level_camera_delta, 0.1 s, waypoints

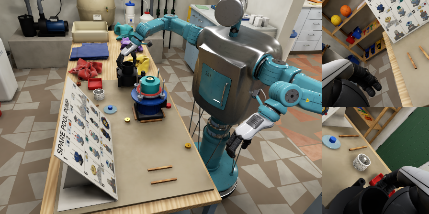R -152 596 1199, 1 100 0, -88 1 -48, 62, tips 15 9 125, 24 85 126, 6 86 125. L 291 522 504, 0 100 0, 84 0 55, 47, tips 15 -16 125, 24 -78 126, 7 -78 125. Base. Camera 735, 4 59 81, 100 -7 0

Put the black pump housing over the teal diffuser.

R503456488500489500485t502537492i499482498m500480496 L500500500500501500501t500501500i500501500 B500500500
